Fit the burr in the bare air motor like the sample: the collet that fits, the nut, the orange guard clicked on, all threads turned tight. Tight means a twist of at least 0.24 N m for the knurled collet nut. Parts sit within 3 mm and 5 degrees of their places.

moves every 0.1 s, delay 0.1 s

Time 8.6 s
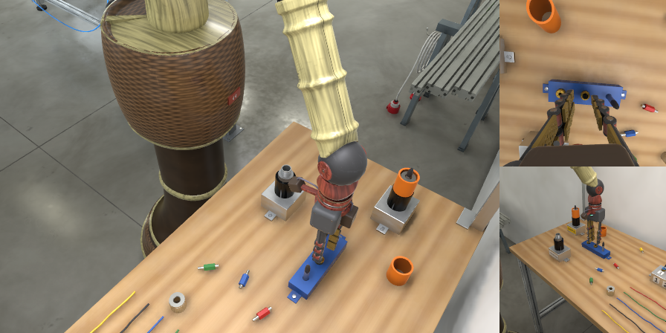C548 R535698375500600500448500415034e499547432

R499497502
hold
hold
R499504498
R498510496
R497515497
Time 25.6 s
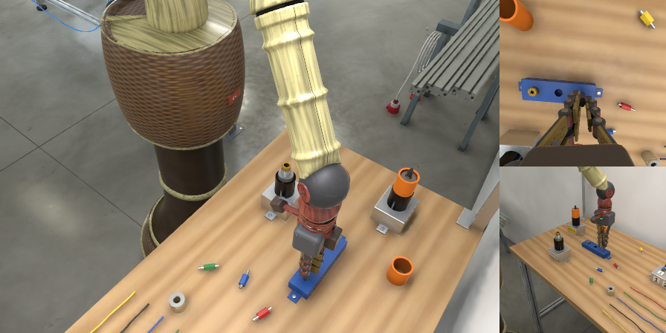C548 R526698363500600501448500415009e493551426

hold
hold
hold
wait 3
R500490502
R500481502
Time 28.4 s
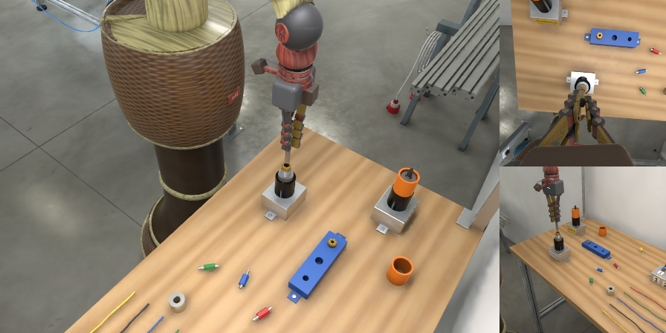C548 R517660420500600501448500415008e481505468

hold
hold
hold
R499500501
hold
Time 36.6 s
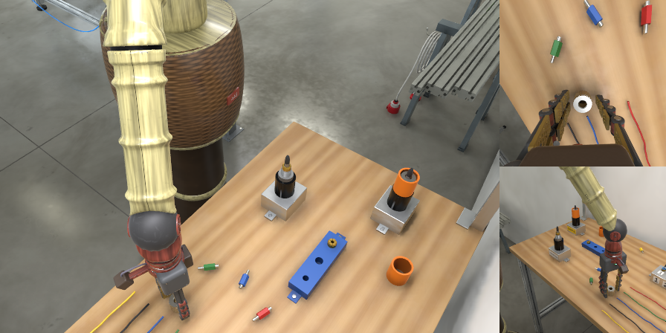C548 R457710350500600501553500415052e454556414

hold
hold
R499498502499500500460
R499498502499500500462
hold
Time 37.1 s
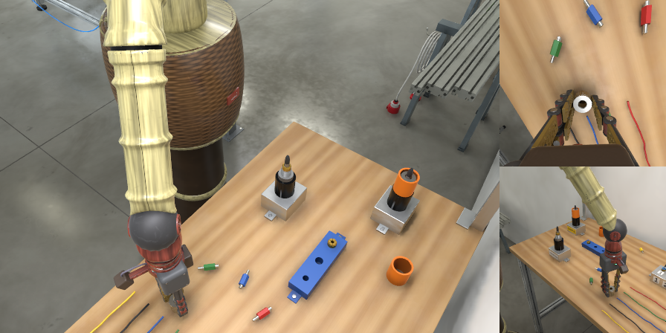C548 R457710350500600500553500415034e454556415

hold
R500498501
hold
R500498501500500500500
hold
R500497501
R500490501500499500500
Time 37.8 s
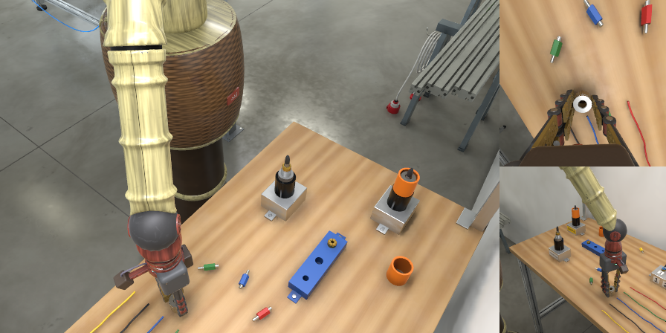C548 R457709350500600500553500415033e454556415

R500480503500497500500
R504465506500492500500
R508454511500488500500
R515450519500485500500
R521453527501484500500
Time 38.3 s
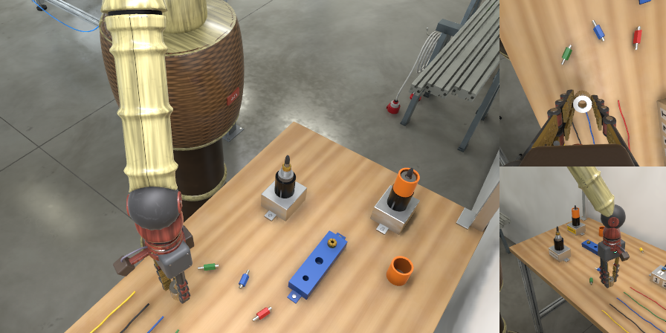C548 R460693354500600499565499424033e455541422

R527458532501483500500
R529462535501483500500
R532467538501483500500
R533471540501483500500
R534475542501484500500
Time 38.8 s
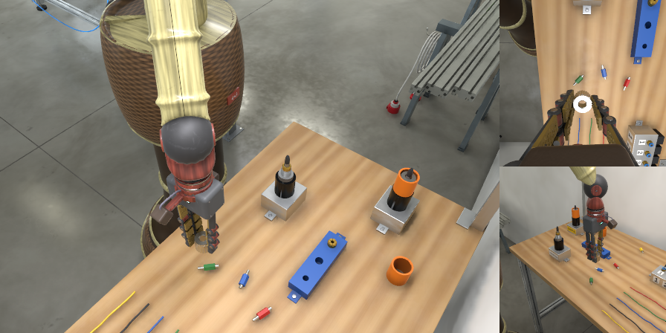C548 R476675372500600499585500447033e463523437

R535477542501484500500
R536480543501483500500
R536482543501483499500
R536485544501483499500
R537486544501483499500
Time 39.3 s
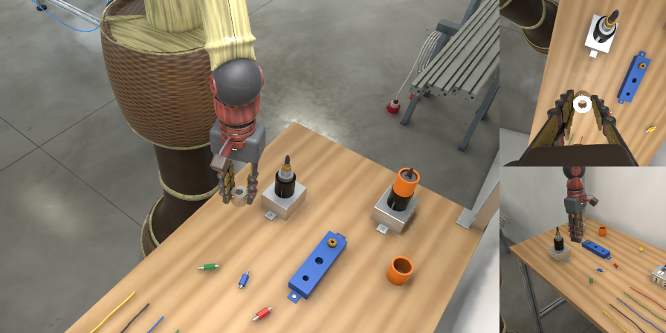C548 R494665393500600499596500474033e472511452

R537488545501483500500
R537490545501484500500
R536493544501484500500
R533496540501485499500
R525499531501488499500
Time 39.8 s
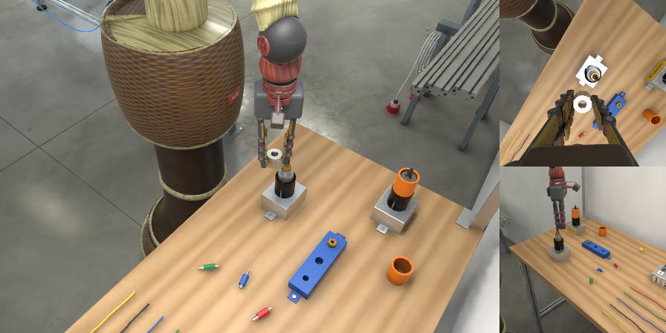C548 R512662415499600499600501502033e480506466

R516502521501492499500
R508501510
hold
hold
hold
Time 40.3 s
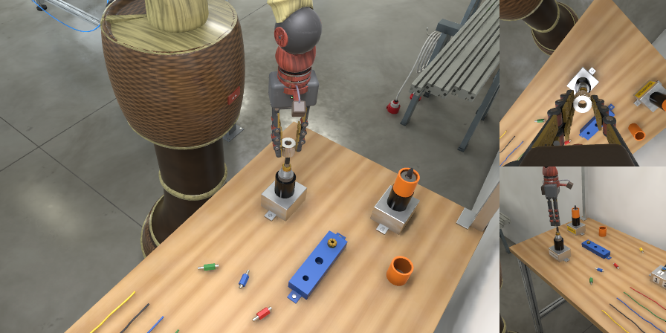C548 R517663420500600500600500509033e482506468

R500505500
R500511500
R500516501
R500518501
R499518501
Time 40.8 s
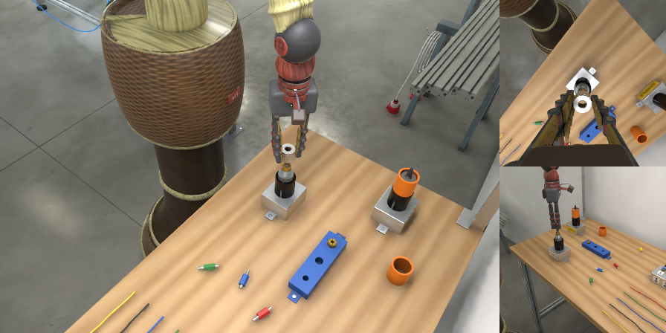C548 R517669420500600500600500509033e485510464

R499515501
R499512501
R499510502
R499510502
R499509501
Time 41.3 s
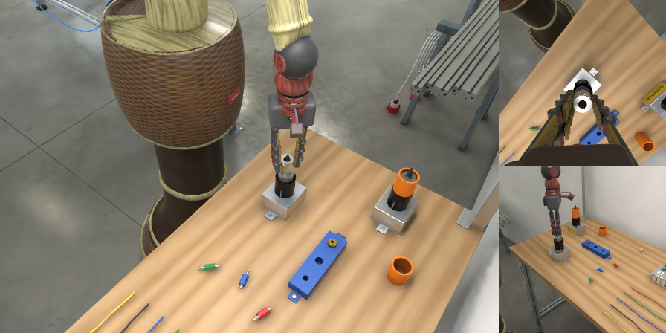C548 R517677420500600500600500509033e487515460

R499505501
hold
hold
R499499501500522500500
R499499501500544500500
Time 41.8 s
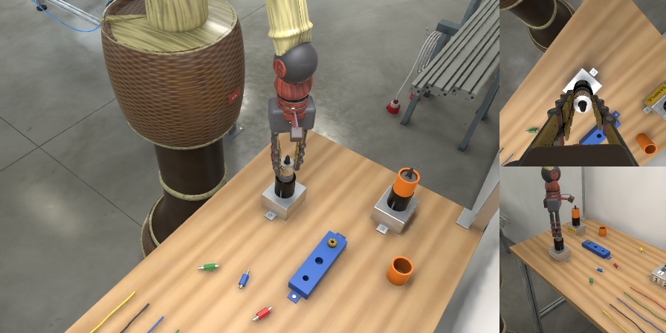C548 R517678420500600500600500499033e488516459

R499499501500554500500
R499499501500554500500
R499499501500555499500
R499499501500555499500
R499499501500555499500
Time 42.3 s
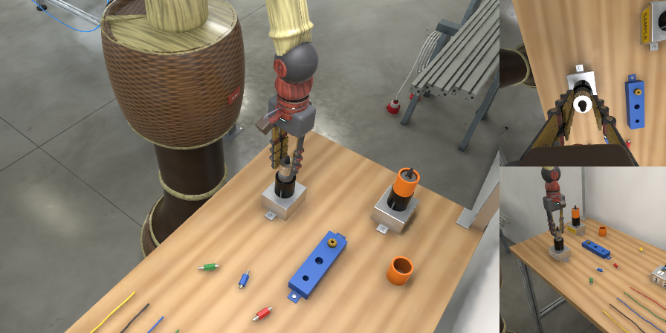C548 R517678420500600500555500417033e488516459

R499499500500555499500
R499499500500555499500
R499499500500555500500
R499499500500555500500
R499499500500555499500
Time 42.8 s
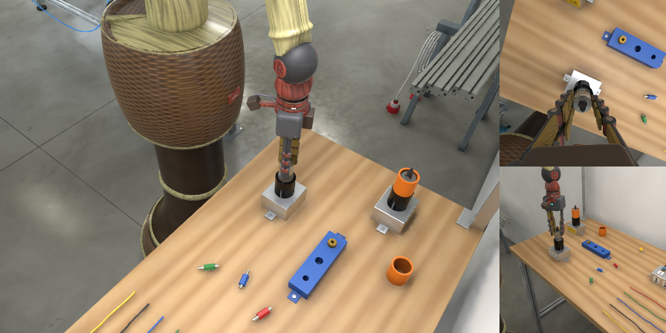C548 R517678420500600500461500408033e488516459

R499499500500556499500
R499499500500556499500
R499499500500555500500
R499499500500555499500
R499498500500555499500
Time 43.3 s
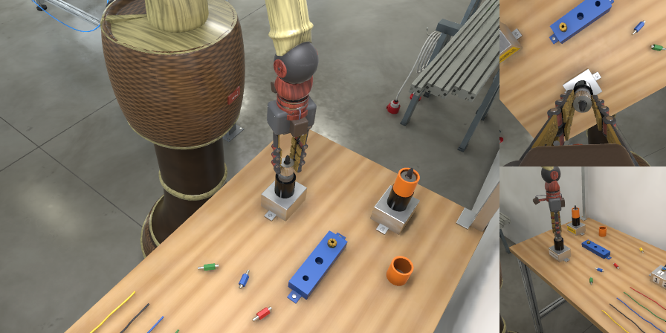C548 R517678420500600500402500482033e488516459

R499498500500555499500
R499498500500555499500
R499498500500555499500
R499498500500555499500
R499498500500555499500
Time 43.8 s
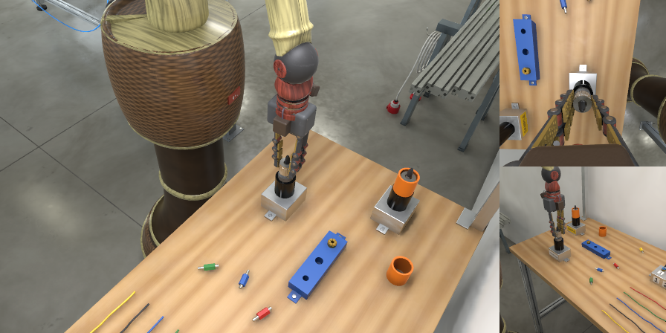C548 R517678420500600500438500579033e488516459

R499498500500555500500
R499498500500555500500
R498498500500555500500
R498498500500555500500
R498498500500555500500
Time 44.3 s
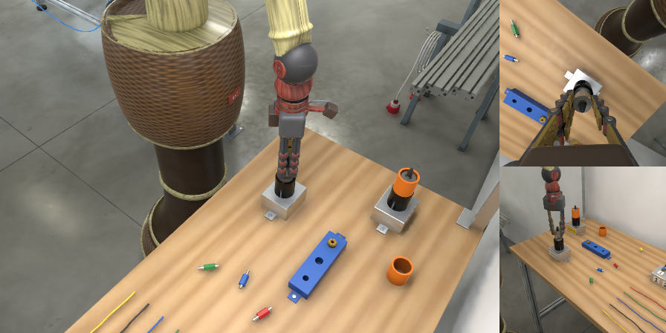C548 R517678420500600500522500598033e488516459

R499498501500551500510
R498498501500533500500
R498498501500513500500
hold
hold
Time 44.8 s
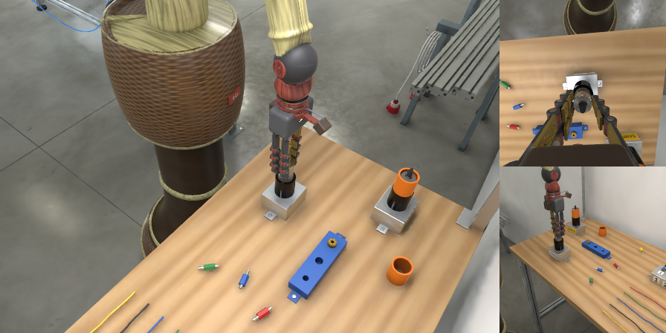C548 R517678420500600500565500576041e488516459

hold
R500499500500496500500
R500499501500477500500
R500498501500456500500
R500498501500444500500
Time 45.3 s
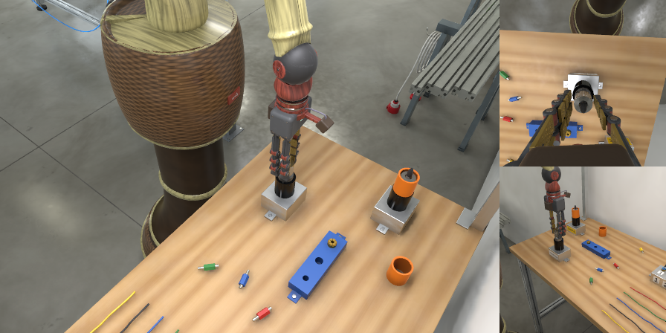C548 R517678420500600500529500596043e488516459

R499498501499441500500
R499499501499441500500
R499498501500442500500
R500498501500442500500
R500498501500442500500
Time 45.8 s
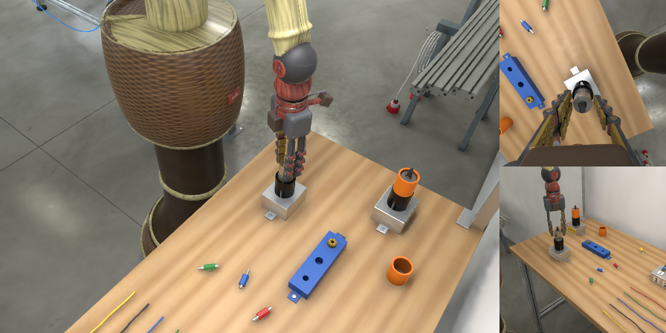C548 R517678420500600500432500573043e488516459

R499499501500441500500
R499498501500441500500
R499498501500442500500
R499498501499442500500
R499499501499442500500
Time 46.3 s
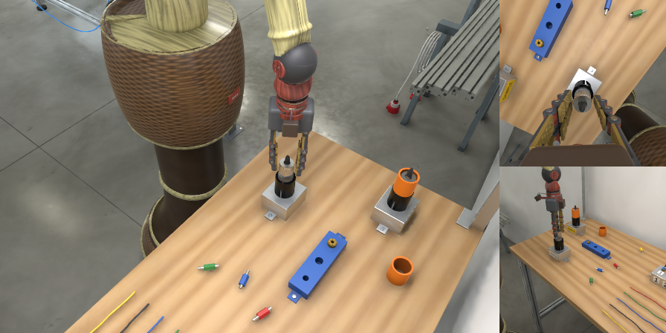C548 R517678420500600500401500488043e488516459

R499499501499441500500
R500498501500441501500
R500498501500442501500
R500498501500442500500
R499499501500442500500
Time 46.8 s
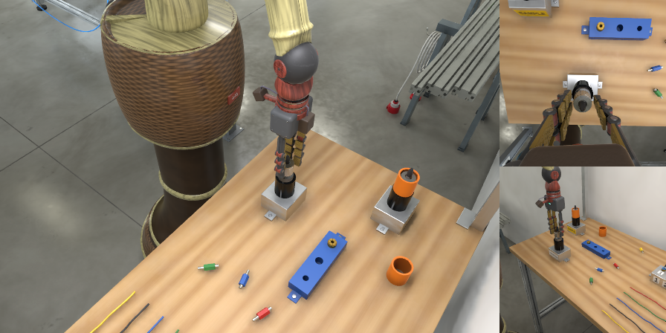C548 R517678420500600501461500408043e488516459

R499499501499441500500
R499499501499441500500
R499498501500442500500
R500498501500442500500
R500498501500442500500
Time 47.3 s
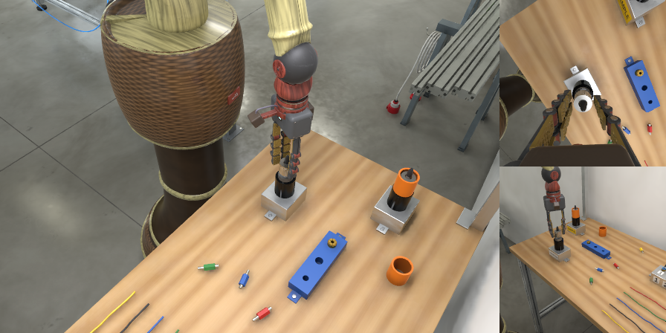C548 R517678420500600500568500427043e488516459

R499499501499442500500
R499498501499441500500
R499498501500445500500
R500498501500465500500
R500499501500486500500
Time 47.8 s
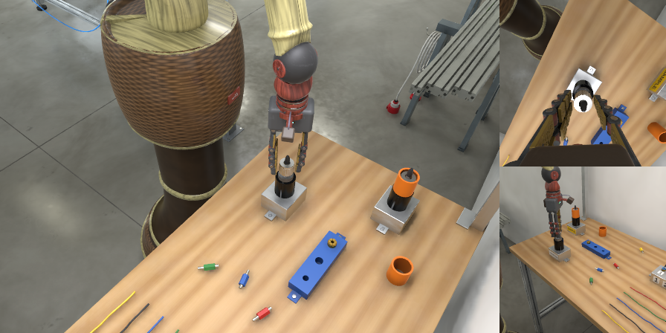C548 R517678420500600500600500500043e488516459

hold
R499498501500500500460
R499498501500501500460
R499498501500501500460
hold
hold
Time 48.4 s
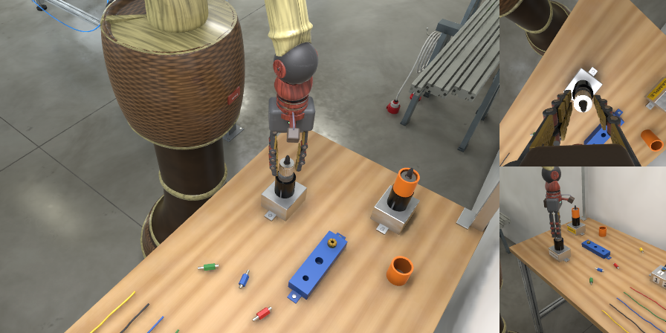C548 R517678420500600500600500502043e488516459

R500499501500500500460
R499499501500500500464
hold
hold
hold
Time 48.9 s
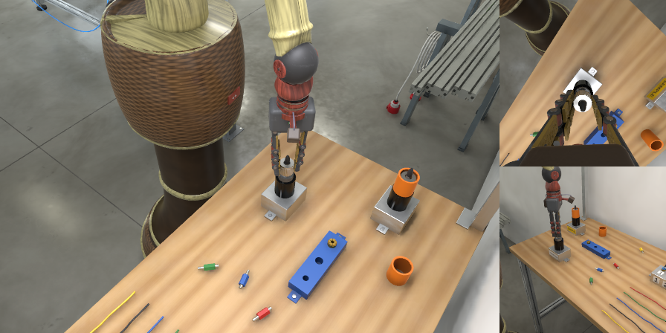C548 R517678420500600500600500502034e488516459

R499499501500521500500
R499499501500543500500
R499499501500554500500
R499499501500554500500
R499499501500554500500
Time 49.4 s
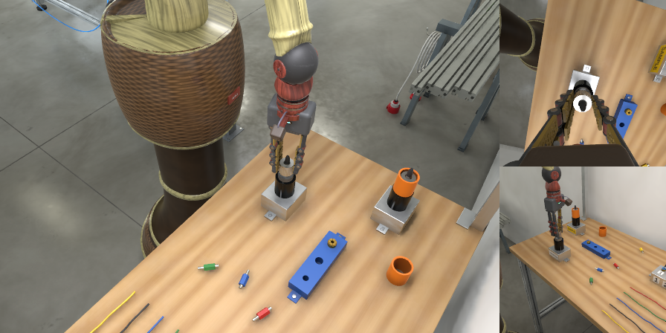C548 R517678420500600500584500446033e488516459

R499499501500554500500
R499499501500555500500
R499499501500555500500
R500499501500554499500
R500499501500554499500
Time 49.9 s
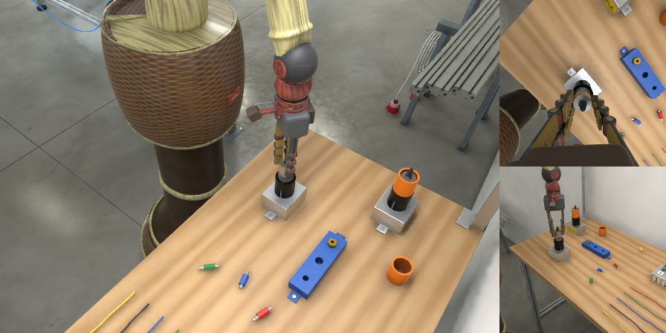C548 R517678420500600500503500400033e488516459

R500499501500555500500
R500499500500555500500
R500499500500554499500
R500499500500554499500
R500499500500554499500
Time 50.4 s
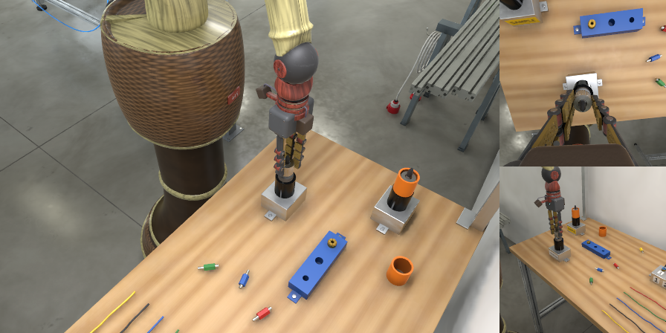C548 R517678420500600500414500449033e488516459

R500499500500555499500
R499499500500555499500
R499499500500554499500
R499499500500554499500
R499499500499554500500
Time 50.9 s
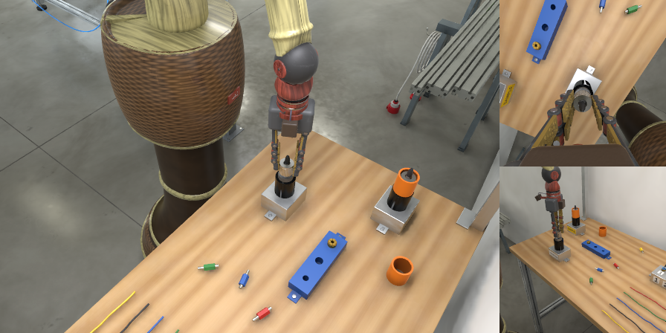C548 R517678420500600501406500533033e488516459

R499499500499555500500
R499499500500555500500
R499499500500554499500
R498499500500554499500
R498499500500554500500
